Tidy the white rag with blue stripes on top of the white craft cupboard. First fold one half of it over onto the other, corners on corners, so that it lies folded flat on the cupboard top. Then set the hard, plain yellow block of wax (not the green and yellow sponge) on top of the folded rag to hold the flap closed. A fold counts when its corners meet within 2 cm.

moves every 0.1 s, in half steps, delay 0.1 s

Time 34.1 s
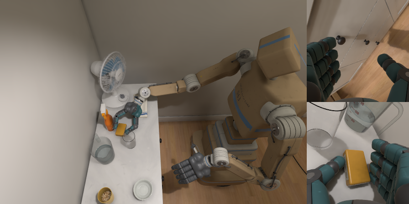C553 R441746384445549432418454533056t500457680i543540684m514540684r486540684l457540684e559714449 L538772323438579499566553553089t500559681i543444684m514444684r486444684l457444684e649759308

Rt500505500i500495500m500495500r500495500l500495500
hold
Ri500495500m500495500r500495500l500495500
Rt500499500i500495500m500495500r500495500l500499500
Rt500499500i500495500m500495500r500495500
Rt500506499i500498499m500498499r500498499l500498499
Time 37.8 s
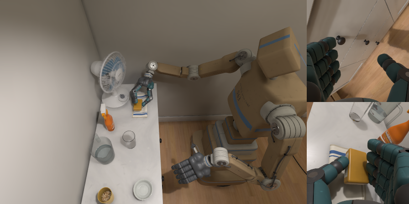C553 R468738433469549418412454507039t500466679i543530683m514530683r486530683l457531683e570725489 L538772324438579499566553553089t500559681i543444684m514444684r486444684l457444684e649759307

R503496499
hold
hold
hold
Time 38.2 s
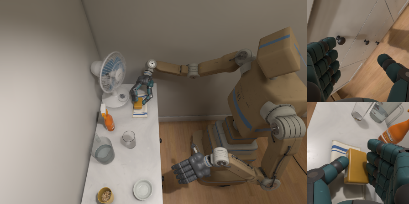C553 R468738434469549418411454506039t500466679i543530683m514530683r486530683l457531683e570724489 L538772324438579499566553553089t500559681i543444684m514444684r486444684l457444684e649759307

R501496498
R499498497
hold
hold
hold
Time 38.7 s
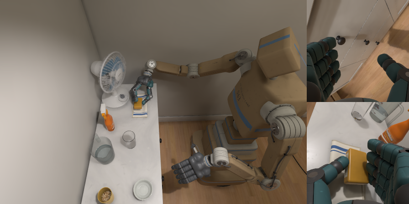C553 R467738433469549418411454506039t500466679i543530683m514530683r486530683l457531683e569724489 L537772324438579499566553553089t500559681i543444684m514444684r486444684l457444684e649759307

R506512513
R508528521
R507532519
R505522506
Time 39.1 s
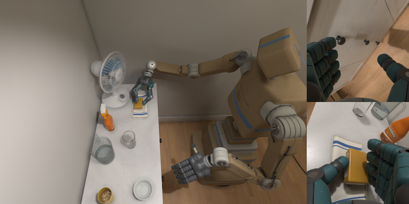C553 R468743436469549418411454506039t500466679i543530683m514530683r486530683l457531683e571725490 L538772324438579498566553553089t500559681i543444684m514444684r486444684l457444684e649759307

R504510499
hold
hold
hold
Rt500508498i500497499m500497499r500497499l500496499
